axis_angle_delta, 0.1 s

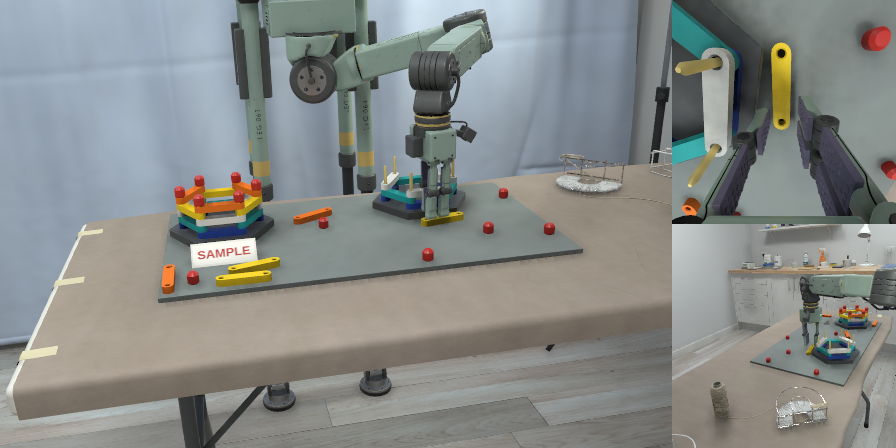R 689 134 48, 0 0 -100, 99 17 0, 27. Base. Camera 1828 -242 470, -92 16 -36, 18 98 -4

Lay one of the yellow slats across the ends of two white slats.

position: 0.0 0.0 -1.4; rotation: -0.06 -0.08 1.00 0.5; gripper: 0.0
base: 0.0 0.0 0.0
